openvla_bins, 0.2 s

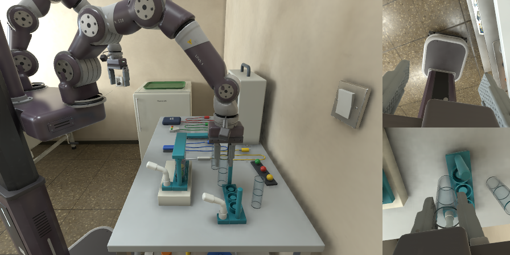R 98 102 637, 1 92 40, 100 -1 0, 29. L -373 -233 1093, 1 92 40, 86 19 -48, 94. Base. Camera 482, -1 -92 -40

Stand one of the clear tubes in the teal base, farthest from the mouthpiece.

133 129 129 128 128 128 69 128 128 128 128 128 128 255 128 128 128
